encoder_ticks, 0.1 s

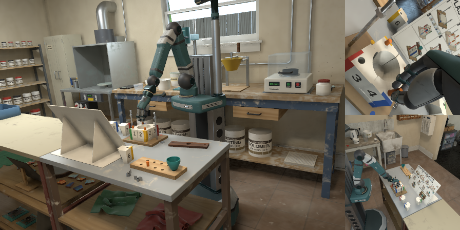R joints -9 8 143 -8 -19, 459 66 929, 7 -19 -98, 91 41 -2, 4, tips 15 36 124, 24 54 125, 6 56 125. Torso joints 612. Base. Camera 1182 1421 1346, -55 -79 -26, -81 59 -8
1946,2135,3671,1957,1827,4,15,36,124,24,54,125,6,56,125,612,0,0,2048

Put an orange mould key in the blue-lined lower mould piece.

1946,2150,3672,1941,1827,0,14,42,123,23,52,124,6,52,123,612,0,0,2048
